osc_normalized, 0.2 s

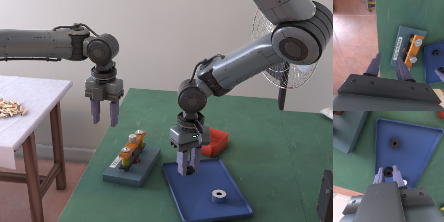R 236 -227 64, 0 0 -100, 74 -67 0, 26. L 286 31 139, 0 1 -100, 0 -100 -1, 44. Base. Camera -756 -457 702, 87 26 -42, 30 -95 3

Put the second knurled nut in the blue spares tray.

[0.005, -0.067, -0.069, -0.006, -0.010, -0.646, 0.65, 0.003, -0.260, -0.025, 0.000, 0.000, 0.000, 0.06, 0.000, 0.000, 0.000]
